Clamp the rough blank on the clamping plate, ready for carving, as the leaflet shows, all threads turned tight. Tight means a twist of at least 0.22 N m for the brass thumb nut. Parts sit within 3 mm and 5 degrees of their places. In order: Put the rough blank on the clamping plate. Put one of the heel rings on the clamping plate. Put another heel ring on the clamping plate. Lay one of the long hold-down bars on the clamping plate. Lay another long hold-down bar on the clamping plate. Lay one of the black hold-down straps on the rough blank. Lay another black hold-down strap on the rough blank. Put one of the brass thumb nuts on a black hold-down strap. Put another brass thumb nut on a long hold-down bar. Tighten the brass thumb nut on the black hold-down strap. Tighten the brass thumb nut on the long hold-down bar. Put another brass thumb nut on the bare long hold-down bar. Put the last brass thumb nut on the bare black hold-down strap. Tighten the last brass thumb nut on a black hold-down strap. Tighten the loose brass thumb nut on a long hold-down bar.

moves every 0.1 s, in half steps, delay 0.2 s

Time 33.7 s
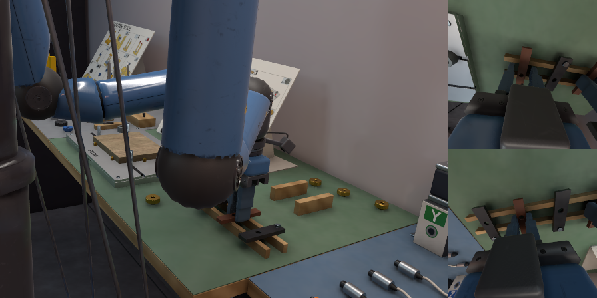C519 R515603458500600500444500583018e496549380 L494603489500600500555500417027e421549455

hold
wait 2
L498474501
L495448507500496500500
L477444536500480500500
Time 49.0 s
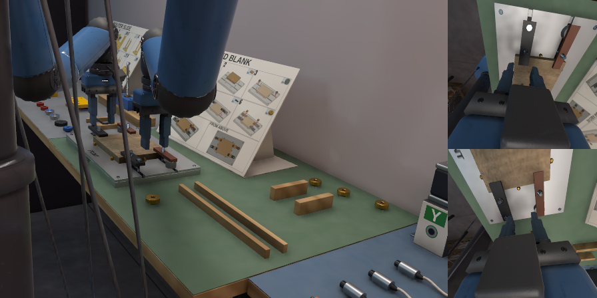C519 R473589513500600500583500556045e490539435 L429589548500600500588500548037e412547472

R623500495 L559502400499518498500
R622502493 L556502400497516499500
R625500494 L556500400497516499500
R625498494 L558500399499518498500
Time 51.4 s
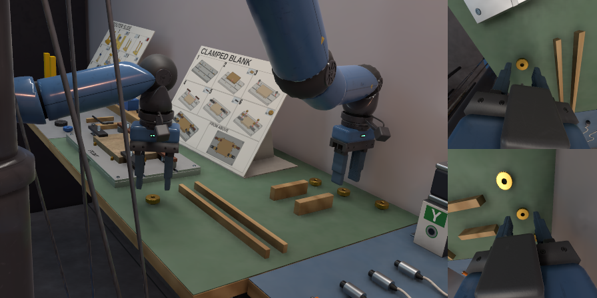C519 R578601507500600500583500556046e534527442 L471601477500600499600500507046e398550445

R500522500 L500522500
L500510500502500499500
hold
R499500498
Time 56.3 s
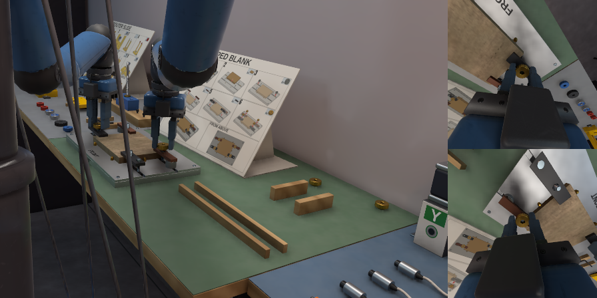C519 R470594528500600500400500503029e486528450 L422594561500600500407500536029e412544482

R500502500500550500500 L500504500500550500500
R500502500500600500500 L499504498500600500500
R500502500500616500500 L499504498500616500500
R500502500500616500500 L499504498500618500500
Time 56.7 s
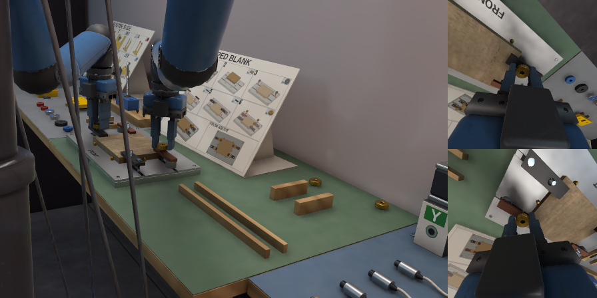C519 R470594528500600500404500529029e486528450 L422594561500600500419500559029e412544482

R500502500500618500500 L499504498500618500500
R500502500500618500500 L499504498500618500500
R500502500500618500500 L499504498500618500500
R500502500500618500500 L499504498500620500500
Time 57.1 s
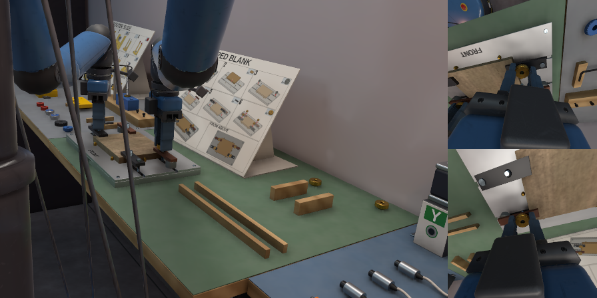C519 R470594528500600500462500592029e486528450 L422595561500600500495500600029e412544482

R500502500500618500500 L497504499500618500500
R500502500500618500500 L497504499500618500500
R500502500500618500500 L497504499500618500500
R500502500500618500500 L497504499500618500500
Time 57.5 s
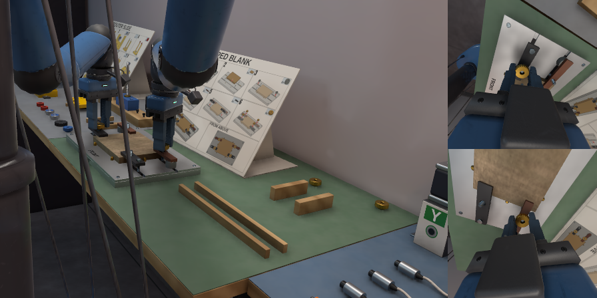C519 R470594528500600500548500587029e486528450 L422595561500600500575500567029e412544482

R500502500500618500500 L497504499500620500500
R500502500500618500500 L498504501500620500500
R502502499498618501500 L498504501500618500500
R500502500498618501500 L498504501500618500500
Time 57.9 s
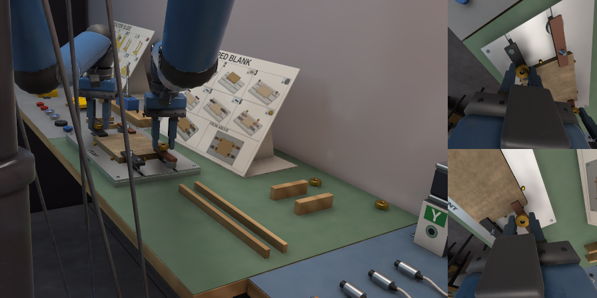C519 R470594528500600500600500506029e486528450 L422595561500600500596500472029e412544482

R500502500500616500500 L498504501500618500500
R500502500500618500500 L498504501500620500500
R500502500500618500500 L498504501500620500500
R500500500500618500500 L498504501500620500500
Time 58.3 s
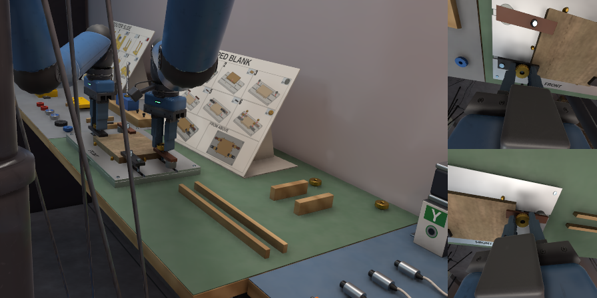C519 R470594528500600500575500434028e486528450 L422595561500600500549500413029e412544482

R500500500500616500500 L498504501500618500500
R500500500500618500500 L498504501500618500500
R500500500500618500500 L500502500500618500500
R500500500500618500500 L500502500500618500500
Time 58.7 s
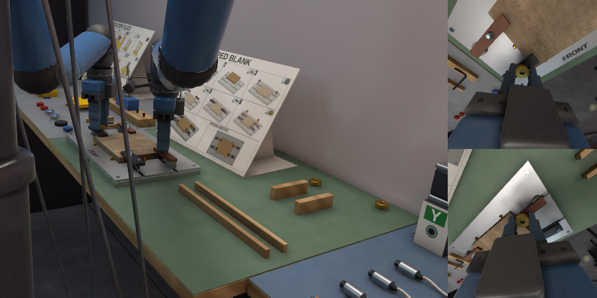C519 R470594528500600500484500401028e486528450 L422595561500600500452500412029e412544482

R500500500500616500500 L500502500500618500500
R500500500500608500511 L500502500500610500510
R500500500500568500500 L500502500500570500500
R500500500500524500500
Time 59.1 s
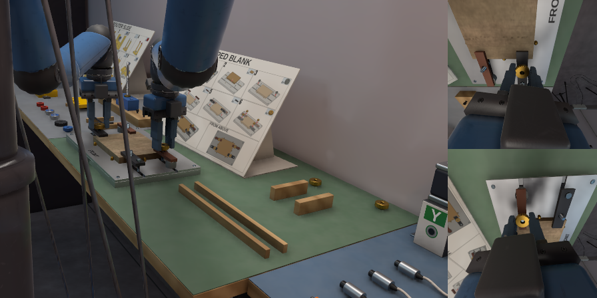C519 R470595528500600500414500449028e486528450 L422595561500600500402500480029e412544482

L500502500500504500500
hold
hold
R500500500500450500500 L499500498500450500500
R500500500500400500500 L499500498500400500500
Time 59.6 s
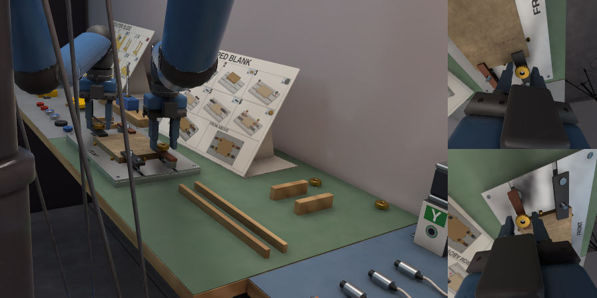C519 R470595528500600500409500458039e486528450 L422595561500600500400500491039e412544482

R500498500500384500500 L500500500500384500500
R500498500501384502500 L500498500500384500500
R500500500500382500500 L500498500500382500500
R500500500500382500500 L500500500500382500500
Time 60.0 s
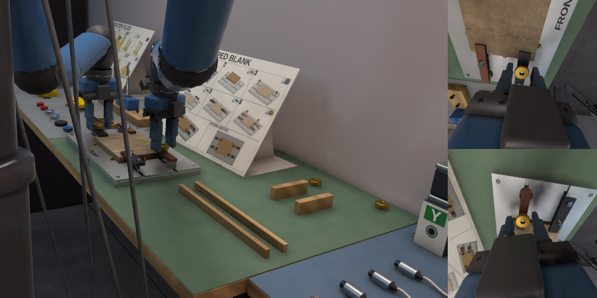C519 R470595528501600500448500415039e486528450 L422595561500600500422500437039e412544482

R499500498500382500500 L500500500500382500500
R500500500500382500500 L500498500500382500500
R500500500500382500500 L499498498500382500500
R500498500500384500500 L499500498500384500500
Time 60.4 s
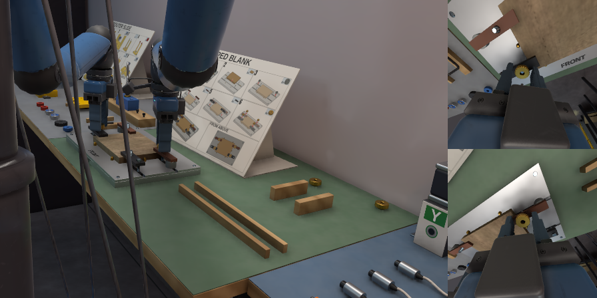C519 R470595528500600500534500406039e486528450 L422595561500600500501500400039e412544482

R502498499500382500500 L500500500500382500500
R502500499500382500500 L500500500500382500500
R499500498500382500500 L500500500500382500500
R499500498500382500500 L500500500500382500500
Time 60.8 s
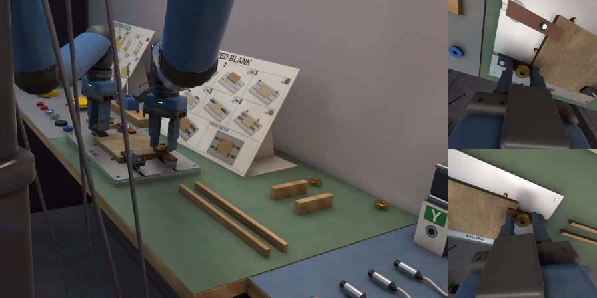C519 R470594528500600500595500468039e486528450 L422595561500600500579500438039e412544482

R500500500500382500500 L500498500500382500500
R500500500500384500500 L500498500500384500500
R500498500500382500500 L500500500500382500500
R500498500500382500500 L500500500500382500500
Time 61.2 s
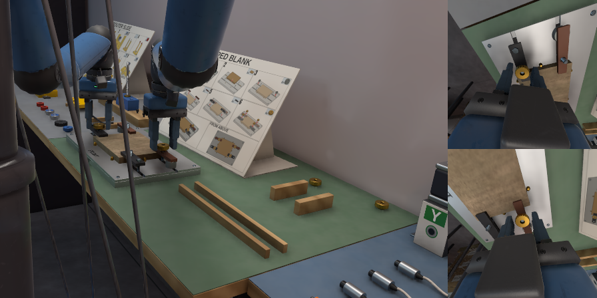C519 R470595528500600500584500555039e486528450 L422595561500600500597500523039e412544482

R500500500500382500500 L499500498502382499500
R500500500502382499500 L499500498502382499500
R500498500503382501500 L502500499500382500500
R499500498500382500500 L502498499500382500500
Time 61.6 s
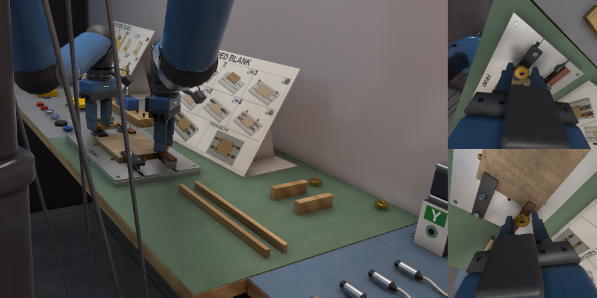C519 R470595528500600500510500600039e486528450 L422595561500600500543500590039e412544482

R502500499500382500500 L500498500500382500500
R500500500500384500500 L500500500500384500500
R500500500500382500500 L500500500500382500500
R500500500500390500460 L500500500500390500461
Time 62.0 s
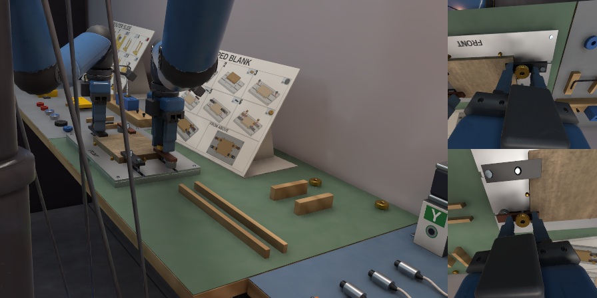C519 R470595528500600500428500569039e487528450 L422595561500600500456500590039e412544482

R500498500500432500500 L499498498500432500500
L499498498500476500500
hold
R502500499500500500500
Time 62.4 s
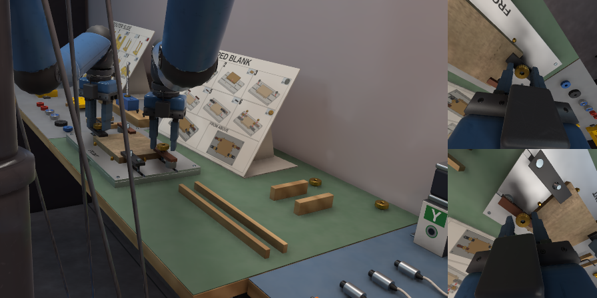C519 R470595528500600500400500502029e486528450 L422595561500600500406500535030e412544482

hold
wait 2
R502500499500550500500 L500500500500550500500
R502500499500600500500 L500500500500600500500
R500500500500616500500 L500500500500616500500
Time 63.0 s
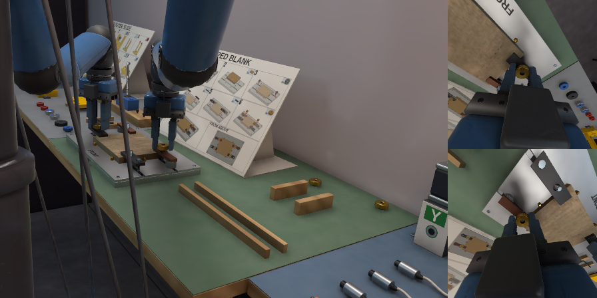C519 R470595528500600500400500506028e486528450 L422595561500600500408500539029e412544482

R500500500500618500500 L500500500500618500500
R500500500500618500500 L500500500500618500500
R500500500500618500500 L500500500500618500500
R500500500500618500500 L500500500500618500500
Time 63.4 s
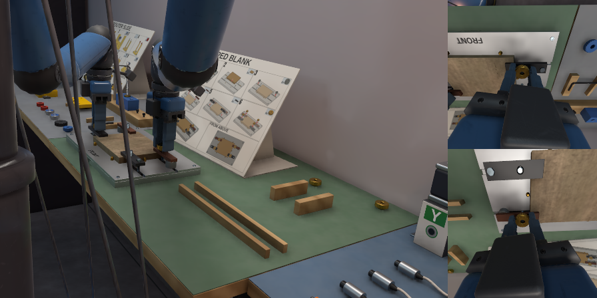C519 R470595528500600500441500581028e487528450 L422595561500600500472500596029e412544482

R500500500500618500500 L500500500500618500500
R500500500500618500500 L500500500500618500500
R500500500500618500500 L500500500500618500500
R500500500500618500500 L499500498500618500500
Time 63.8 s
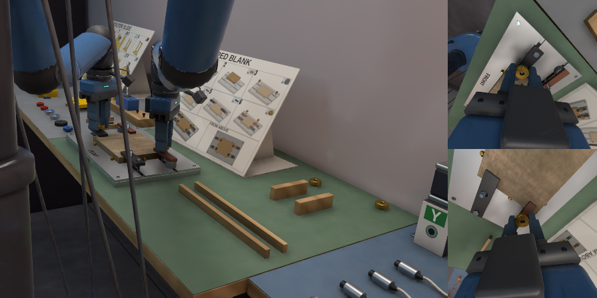C519 R470595528500600500538500593028e487528450 L422595561500600500566500575029e412544482

R500500500500618500500 L499500498500618500500
R500500500500618500500 L499500498500618500500
R500500500500618500500 L499500498500618500500
R501500502500618500500 L499500498500618500500
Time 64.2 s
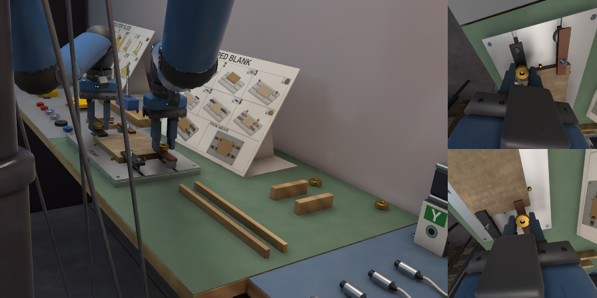C519 R470595527500600500596500528028e486529449 L422595561500600500600500494029e412544482

R501500502500618500500 L499500498500618500500
R501500502500618500500 L499500498500618500500
R501500502500618500500 L499500498500618500500
R501500502500618500500 L499500498500616500500
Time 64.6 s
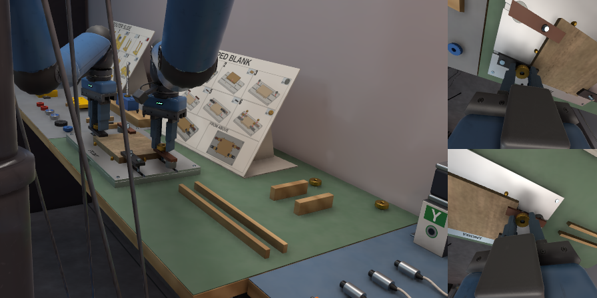C519 R469595527500600500582500443028e486528450 L422595561500600500558500418029e412544482

R503500501500618500500 L499500498500618500500
R503500501500616500500 L497500499501618502500
R503500501500618500500 L497500499501618502500
R502500499500618500500 L497500499500616500500
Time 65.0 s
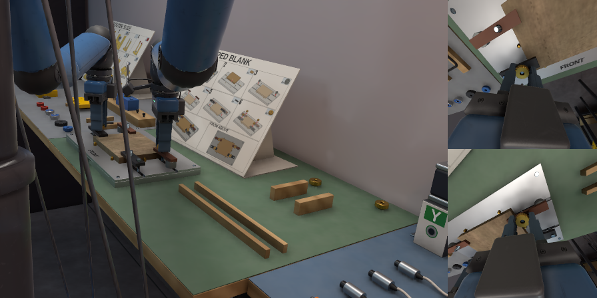C519 R469595528500600500518500402028e486528450 L422595561500600500483500401029e412544482

R502500499500618500500 L498500501500618500500
R502500499500618500500 L498500501501618502500
R502500499500610500511 L498500501501610502510
R502500499500570500500 L498500501500568500500
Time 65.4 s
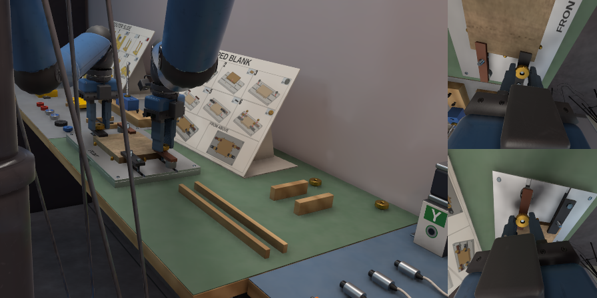C519 R469595528500600500434500425028e486528450 L422595561500600500413500452029e412544482

L498500501500524500500
hold
hold
hold
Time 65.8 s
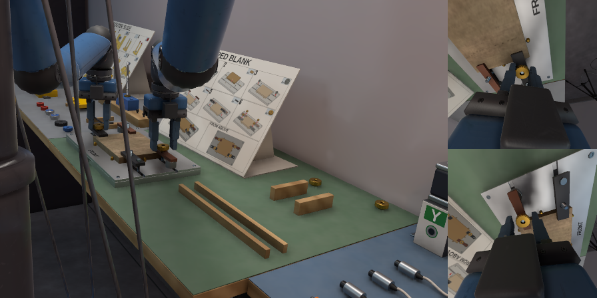C519 R470595528500600500409500458039e487528450 L422595561500600500400500492029e412544482

hold
hold
hold
hold
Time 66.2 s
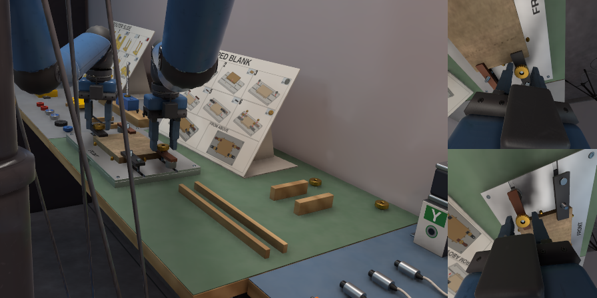C519 R470595528500600500409500458039e487529450 L422596561500600500400500491039e412544482

hold
R500498500500450500500 L501500497500450500500
R500498500500402500500 L499500498500400500500
R500500500500386500500 L500498500500384500500
R500500500500382500500 L500498500500382500500
R500500500500382500500 L500500500500384500500
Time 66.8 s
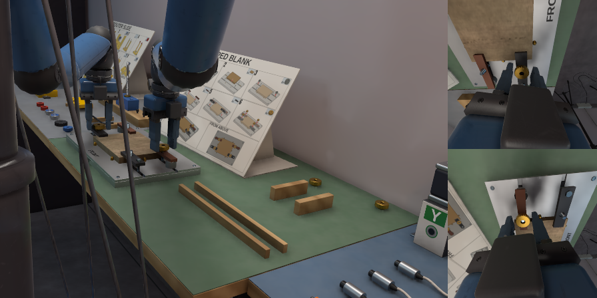C519 R470595528500600500430500428039e487528450 L422596561500600500410500456039e412544482

R500498500500382500500 L500500500500382500500
R500498500500382500500 L500498500500382500500
R500500500500382500500 L500498500500382500500
R499500498500382500500 L500500500500382500500
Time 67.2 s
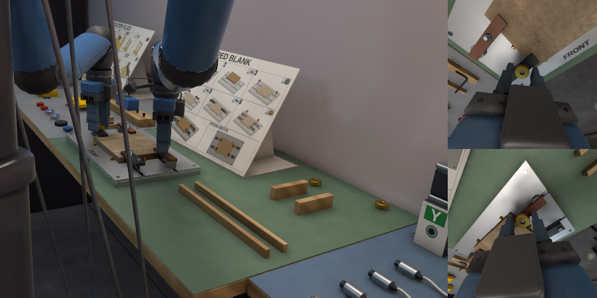C519 R470595528500600500513500401039e487528450 L422596561500600500479500402039e412544482

R499498498500382500500 L500500500500382500500
R500500500500382500500 L501500497500382500500
R500500500500382500500 L501500497500382500500
R500498500500384500500 L500498500500384500500
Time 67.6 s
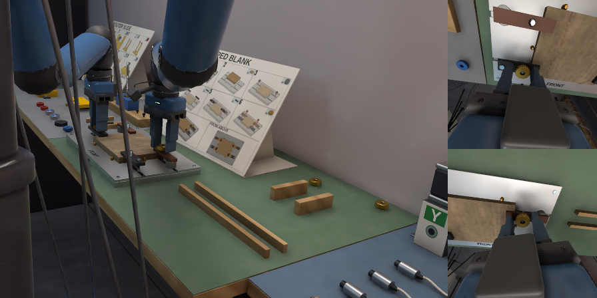C519 R470595528500600500586500448039e486528450 L422595561500600500563500423039e412544482

R500500500500384500500 L500498500500384500500
R500500500500382500500 L500500500500382500500
R500498500500382500500 L500500500499382498500
R499498498500382500500 L500498500500382500500
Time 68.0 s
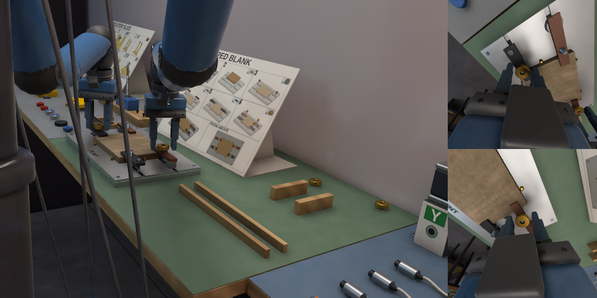C519 R470595528500600500594500534039e486528450 L422595561500600500600500501039e412544482

R499500498500382500500 L500498500500382500500
R502500499500382500500 L500500500500382500500
R502500499501382502500 L500500500500382500500
R500500500501384502500 L500500500500382500500
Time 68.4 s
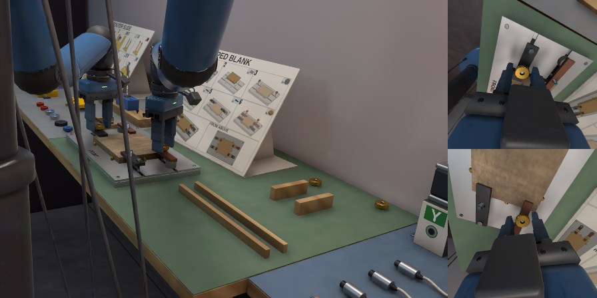C519 R470595528500600500520500598039e486528450 L422595561500600500552500585039e412544482

R500500500500384500500 L500500500500384500500
R500498500502382499500 L499498498500382500500
R500498500502382499500 L499498498500382500500
R499500498500382500500 L500500500500382500500
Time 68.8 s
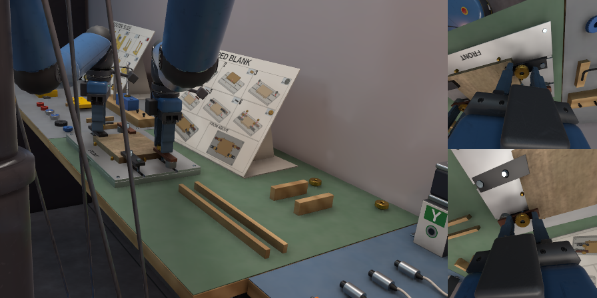C519 R470595528500600500436500577039e487528450 L422596561500600500466500594039e412544482

R499500498500390500461 L500500500500390500461
R500500500500432500500 L500500500500432500500
R500500500500476500500
hold
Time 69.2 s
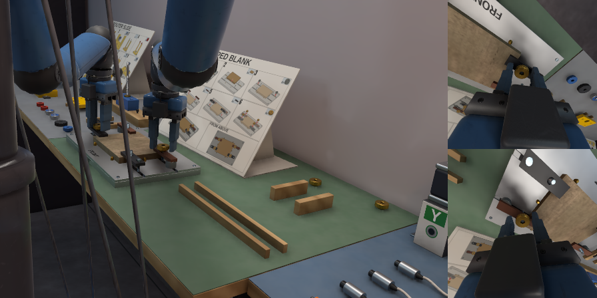C519 R470595528500600500400500506039e486528450 L422595561500600500408500539039e412544482

L500498500501500502500
hold
hold
hold
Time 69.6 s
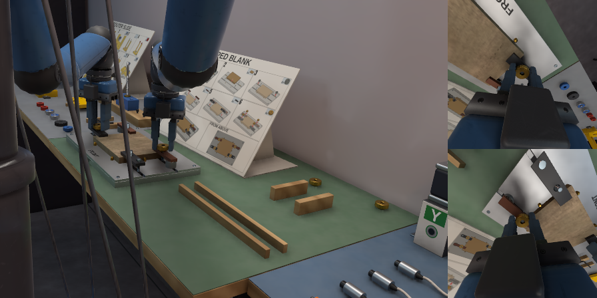C519 R470595528500600500400500501028e486528450 L422596561500600500406500535029e412544482

R500498500500550500500 L500498500500550500500
R500498500500600500500 L500498500500600500500
R500498500500616500500 L500498500500616500500
R500498500500618500500 L500498500502616499500
R500498500500618500500 L500498500502618499500
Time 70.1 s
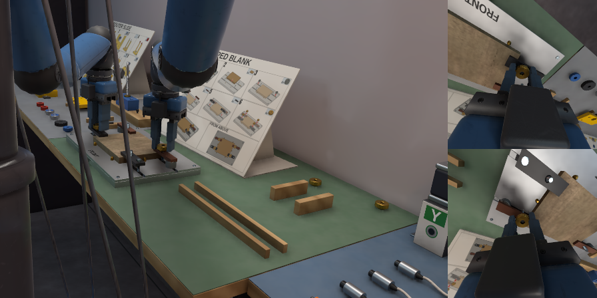C519 R470595528500600500412500548028e486528450 L422596561500600500433500575029e412544482

R500498500500618500500 L500498500500618500500
R500498500500618500500 L500498500500618500500
R500498500500618500500 L500500500500618500500
R500498500500616500500 L499500498500616500500
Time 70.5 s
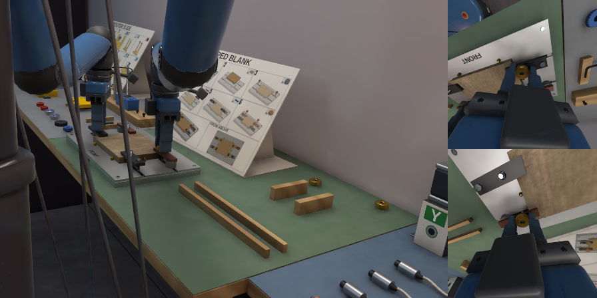C519 R470595528500600500472500596028e486528450 L422596561500600500505500600029e412544482

R500498500500618500500 L499500498500618500500
R500498500500618500500 L499500498500618500500
R500498500500618500500 L500500500500618500500
R500498500500618500500 L500500500500618500500
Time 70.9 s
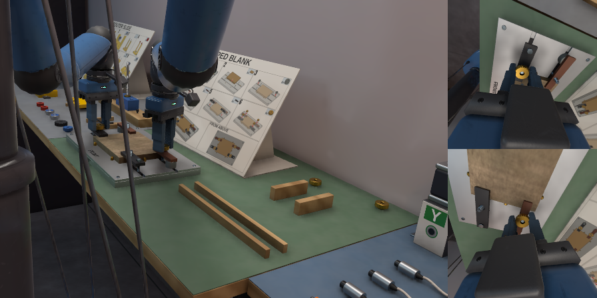C519 R470595528500600500557500582028e486528450 L422596561500600500581500558029e412544482

R500498500500618500500 L500500500500618500500
R500498500500618500500 L499500498500618500500
R500498500500618500500 L499500498500618500500
R500498500500618500500 L499500498500618500500
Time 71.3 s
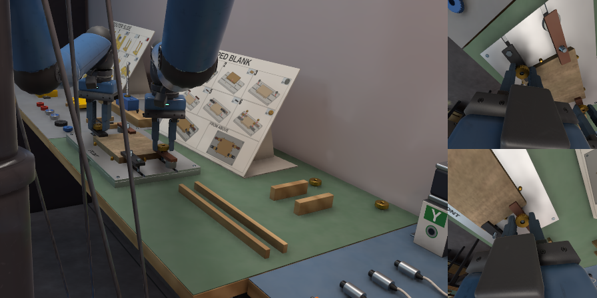C519 R470595528500600500600500506028e486528450 L422596561500600500596500472029e412544482

R500498500500618500500 L499500498500618500500
R500498500500618500500 L500500500500618500500
R500498500500618500500 L500500500500618500500
R500498500500618500500 L500500500500618500500
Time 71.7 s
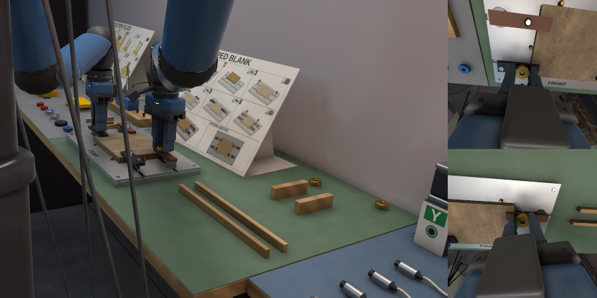C519 R470595528501600500567500426028e486528450 L422596561500600500538500408029e412544482

R500498500500616500500 L499500498500616500500
R500498500500616500500 L499500498500616500500
R500498500500618500500 L499500498500618500500
R500498500500618500500 L500500500500618500500
